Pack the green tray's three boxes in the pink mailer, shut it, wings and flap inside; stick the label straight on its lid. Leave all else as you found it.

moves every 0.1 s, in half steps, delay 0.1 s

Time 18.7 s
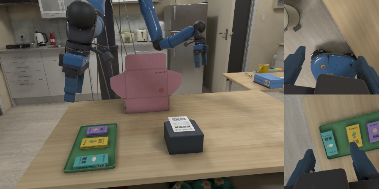C521 R448555383474597499495500600066e451501463 L589574551507599488439495421094e528543608

B497493510
B497494509
B498495508
B498496508
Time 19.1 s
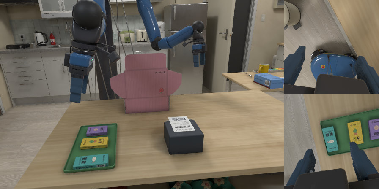C521 R452555382474597498492500600066e452501462 L588574554508599488441495419094e525543608

B499497506
B499498504
B499498503
hold
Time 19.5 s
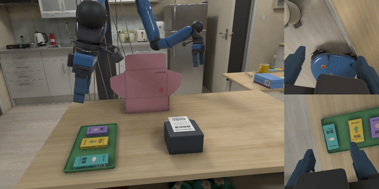C521 R454555381474597498491500600066e453501461 L587574555508599488443495418094e524543609

hold
hold
hold
hold
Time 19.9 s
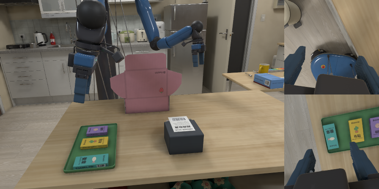C521 R454555381474597498491500600066e453501461 L587574555508599488443495418094e524543609

hold
hold
hold
hold
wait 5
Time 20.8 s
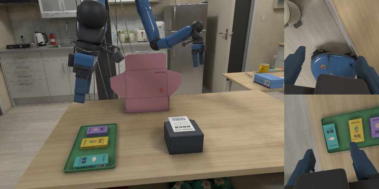C521 R454555381474597498491500600066e453501461 L587574555508599488443495418094e524543609

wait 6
R511490498500498500500 L506500511
R522480495500496500500 L516500522
R528476492500494500500 L523500534
R526478493 L528500541
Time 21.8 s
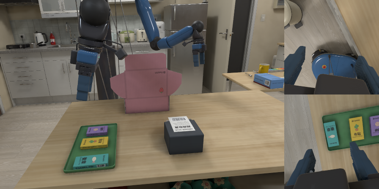C521 R457552380474597497489500599066e455499461 L589574558508599488443495418094e524543610

R517486498500498500500 L525500536
L517498526
L507498514
hold
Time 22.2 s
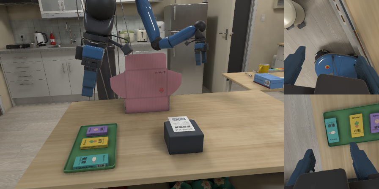C521 R460550380474597497487500599066e457496459 L594574566508599488443495418094e526543612

R498500500 L500500500
hold
hold
R500504500 L500504500
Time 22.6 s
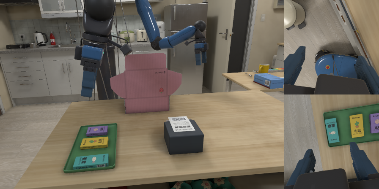C521 R460550380475597497487500599066e456496459 L594574566508599488443495418094e526543612

R500514500e500514500 L500514500e500516500
R500524500e500530500 L500526500e500530500
R500536500e500540500 L500534500e500538500
R500544500e500540500 L500542500e500540500
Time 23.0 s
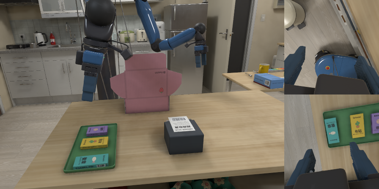C521 R460554380475597497487500599066e457500459 L594578566508599488443495418094e526546612

R500552500e500542500 L500552500e498542502
R500548500e500542500 L500550500e498542502
R500540502e500542500 L500542502e500542500
R500538502e500542500 L500538502e500540500
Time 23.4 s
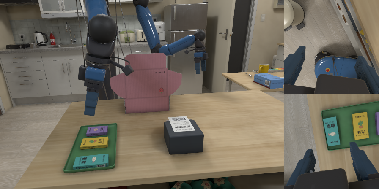C521 R460566380474597497487500599066e457511459 L594590566508599488443495418094e525558612

R500540500e500540500 L500538500e500540500
R500542500e500540500 L500540500e500542500
R500538500e500542500 L500538500e500542500
R500538500e500542500 L500540500e500542500
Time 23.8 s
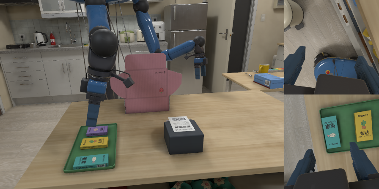C521 R460574380475597497487500599066e457518459 L594598566508599488443495418094e525565612

R498540500e500542500 L500540500e500542500
R498542500e500542500 L498542500e500542500
R500540500e500542500 L500540500e500542500
R500542500e500542500 L500542500e500542500
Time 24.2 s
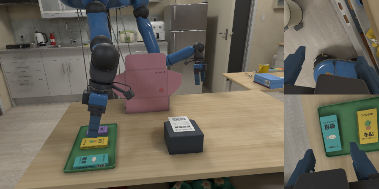C521 R460583380475597497487500599066e456527459 L594607566508599488443495418094e525574612

R500542500e500542500 L500542500e500542500
R500542502e500542500 L500542502e500542500
R500540502e500542500 L500540502e500540500
R500538500e500540500 L500538500e500540500
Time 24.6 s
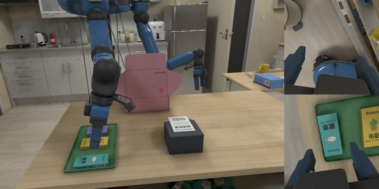C521 R460593380474597497487500599066e456537459 L594617566508599488443495418094e525583612

R500536500e500540500 L500536500e500540500
R500530500e500540500 L500532500e502540498
R500522500e500534500 L500522500e502534498
R500512500e500518500 L500510500e502518498
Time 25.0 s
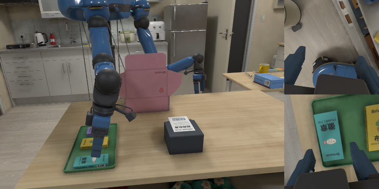C521 R460600380475597497487500599066e456546459 L594625566508599488443495418094e526592612

hold
hold
hold
hold
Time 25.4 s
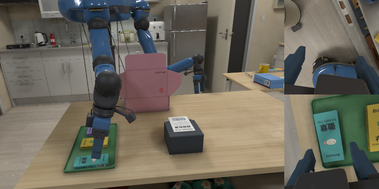C521 R460601380475597497487500599066e457548459 L594625566508599488443495418094e526595612

R506496499500498500500
R511490498
R513486497500498500500
R513488497500496500500
R509492498
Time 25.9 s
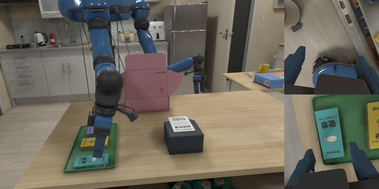C521 R462599379475597496486500599066e458546459 L594625566508599488443495418094e526595612

hold
hold
hold
R488510499500502500500
R476520499500504500500
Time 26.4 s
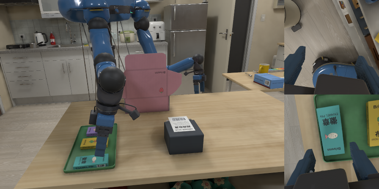C521 R463599379475597496485500599066e458545459 L594625566508599488443495418094e526595612

R464528498500504500500
R458532497500504500500 L498500500
R464532498500504500500
R476528499
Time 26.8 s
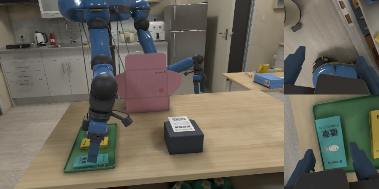C521 R456604378474597497488500599066e454547458 L594625566508599488443495418094e526595612

R482526500
R488522499
R494512501
hold
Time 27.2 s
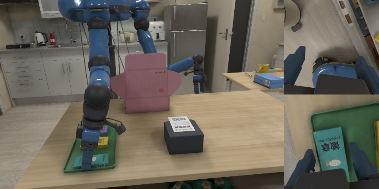C521 R451610378474597497489500599066e452547458 L594625566508599488443495418094e526595612

R500500500
R500500500500500500475
hold
hold
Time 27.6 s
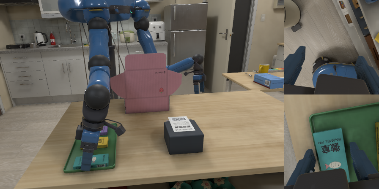C521 R451611378474597497489500599066e452547458 L594625566508599488443495418094e526595612

hold
hold
hold
hold
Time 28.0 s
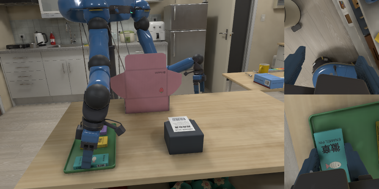C521 R451611378474597497489500599048e452547458 L594625566508599488443495418094e526595612

hold
R500498500500500500490 L500496500
R500488500e500486500 L500488500e500488500
R500474500e500472500 L500474500e500474500
R500460502e500462500 L500462502e500462500
